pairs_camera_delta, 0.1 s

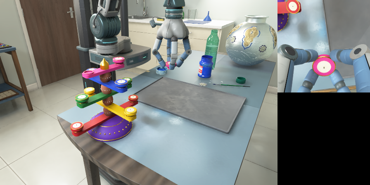R 122 -113 722, 2 89 45, 100 -1 -2, 37, tips 0 -28 157, 28 0 157, 0 28 157, -27 0 158. Base. Camera 458, -1 -89 -45

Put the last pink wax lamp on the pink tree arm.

position x=-59 y=-9 z=-34 rotation rx=+0.0 ry=-0.1 rz=+0.3 grip=-15 thumb thumb_x=+0 thumb_y=+7 thumb_z=-3 index index_x=-12 index_y=+0 index_z=-5 middle middle_x=+0 middle_y=-12 middle_z=-5 ring ring_x=+12 ring_y=+0 ring_z=-5 | base forward=+0 left=+0 turn_left=+0.0
